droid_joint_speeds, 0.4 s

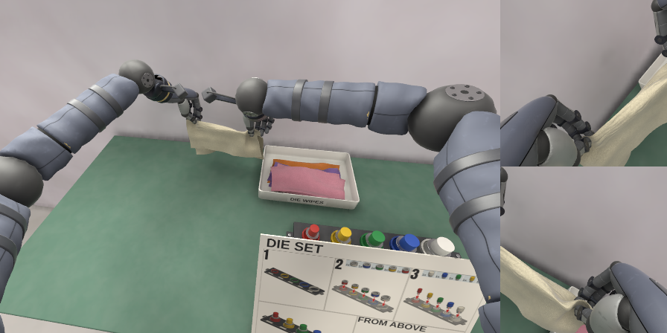R joints 93 14 -100 83 53 -75 90, 646 -7 236, 7 5 -100, 98 -21 6, 0, tips 16 45 122, 21 58 126, 3 55 125, -13 49 121, -27 51 109. L joints 73 34 -64 69 73 -59 3, 707 175 233, 2 -9 -100, -88 47 -6, 0, tips 15 -48 121, 23 -56 126, 4 -55 125, -13 -49 121, -27 -50 109. Torso joints 801. Base. Head 0 48. Camera 130 -1 661, 67 0 -74, 0 -100 0

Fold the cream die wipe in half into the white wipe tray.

[0.00, -0.01, 0.00, -0.01, 0.00, 0.00, 0.00, 1.00, 0.000, 0.000, 0.000, 0.000, 0.000, 0.000, 0.000, -0.004, -0.001, 0.000, 0.000, 0.000, 0.000, 0.000, 0.000, 0.00, 0.00, 0.00, -0.01, 0.00, 0.00, -0.01, 1.00, 0.000, 0.000, 0.000, 0.000, 0.000, 0.000, 0.000, 0.000, 0.000, 0.000, 0.000, 0.000, 0.000, 0.000, 0.000, 0.000, 0.013, -0.001, -0.365, 0.00, 0.00]
